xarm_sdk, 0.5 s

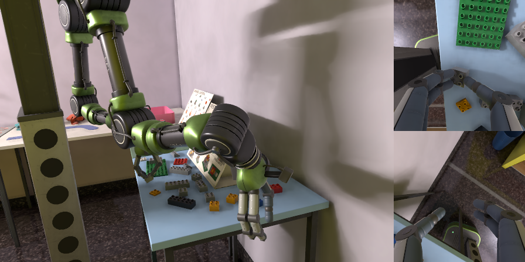R 248 -653 142, 7 -19 -98, -90 -43 1, 52, tips 0 -35 145, 12 34 146, -12 34 146. L 214 -27 49, 1 10 -100, 94 -34 -2, 17, tips 0 16 144, 12 -18 146, -12 -18 146. Base. Camera -111 -1032 492, 47 84 -26, 86 -50 -6
right.set_servo_cartesian([248.2, -652.7, 142.2, 179.1, -11.7, -64.4])
right.set_gripper_position(350)
right.move_thumb(0.0, -35.2, 145.3)
right.move_index(11.5, 33.7, 146.5)
right.move_middle(-11.5, 33.8, 146.4)
left.set_servo_cartesian([214.0, -26.7, 48.7, -178.8, -5.5, 69.8])
left.set_gripper_position(115)
left.move_thumb(0.0, 16.4, 143.6)
left.move_index(11.5, -17.7, 146.1)
left.move_middle(-11.5, -17.9, 145.9)
base.move(0.0, 0.0, 0.0)

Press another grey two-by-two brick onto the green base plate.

right.set_servo_cartesian([248.3, -652.4, 142.4, 179.1, -11.7, -64.4])
right.set_gripper_position(353)
right.move_thumb(0.0, -35.2, 145.1)
right.move_index(11.5, 34.4, 146.5)
right.move_middle(-11.5, 34.4, 146.4)
left.set_servo_cartesian([213.4, -27.4, 39.2, -178.6, -5.3, 69.8])
left.set_gripper_position(11)
left.move_thumb(0.0, -0.5, 137.0)
left.move_index(11.5, 1.7, 136.5)
left.move_middle(-11.5, 0.1, 138.3)
